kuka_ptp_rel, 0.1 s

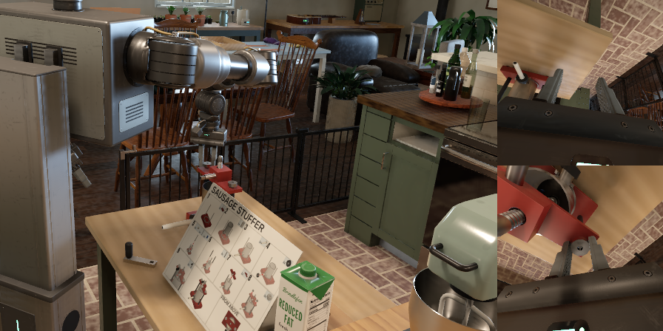R joints 82 14 -104 80 -73 -5 144, 545 -125 214, 0 0 -100, -22 98 0, 29. L joints 45 46 -127 139 50 -70 37, 298 186 175, 43 -25 -87, 50 87 0, 56. Torso joints 928. Base. Camera -951 -851 852, 87 34 -36, 38 -92 7

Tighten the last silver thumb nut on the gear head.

R: GRIP(0.7)
L: PTP_REL {A1 -0.20, A2 0.02, A3 0.22, A4 0.01, A5 0.10, A6 -0.04, A7 -0.25}
